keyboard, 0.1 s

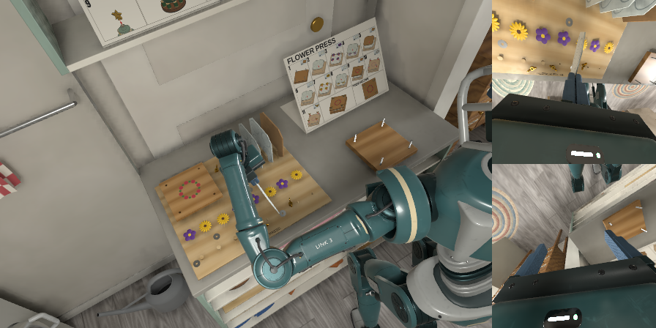R 642 659 696, 0 100 0, -99 0 -16, 110. L -73 785 545, 23 96 14, 84 -27 47, 1. Base. Camera 980, -10 79 61, 99 12 0

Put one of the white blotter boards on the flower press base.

L> d14 f1 s15 i1 l1 x1
